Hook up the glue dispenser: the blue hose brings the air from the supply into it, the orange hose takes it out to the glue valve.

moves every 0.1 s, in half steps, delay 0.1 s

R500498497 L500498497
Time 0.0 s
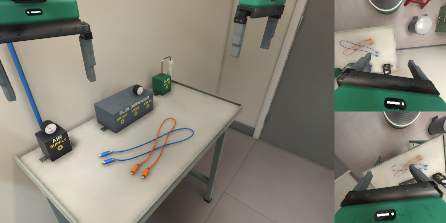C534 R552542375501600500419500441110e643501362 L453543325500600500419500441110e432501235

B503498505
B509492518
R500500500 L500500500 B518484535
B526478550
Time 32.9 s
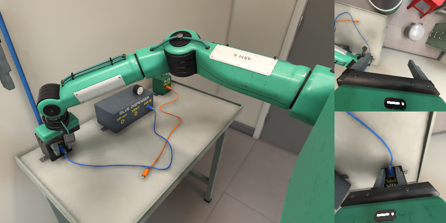C534 R415630375482597514439500420030e512546385 L427543312500600500444500417110e437501220

hold
hold
R508478496500498500500
R517462491500492500500
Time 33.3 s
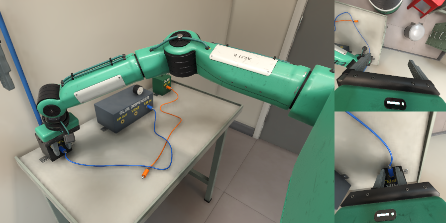C534 R415628375482598513440500420030e513545386 L426543312501600500444500417110e437501220

R539462483500474500500
R560470476500454500500
R578478475500440500500e559470557
R588486476500432500500e567480561
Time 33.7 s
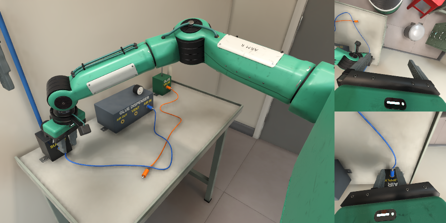C534 R427622370479597508467500406030e522538396 L427543312501600500444500417110e437501220

R595494476500428500500e571494561
R597500477498428499500e571500556
R599502479498426499500e570502550
R600502480500428500500
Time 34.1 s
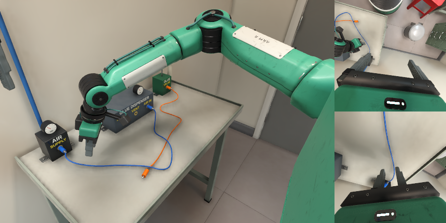C534 R447621366478597496520500402030e538536408 L427543312501600500444500417110e437501220

R601504478500428500500
R600504480500428497500
R599508481500428497500e560510530
R595510480500430500500e553512524
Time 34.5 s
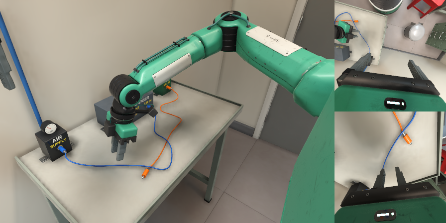C534 R469622362483597485568500426030e553538417 L427543312500600500444500417110e437501220

R583512482500438500500e544516519
R570512486500450497500e534512515
R551512490500464497500
R533508493500476500500
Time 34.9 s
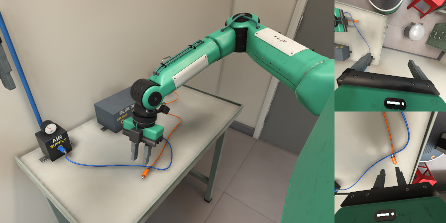C534 R484625359490597479591500458030e562540420 L427543312500600500444500417110e437501220

R518504496500488500500
R507500498
hold
hold
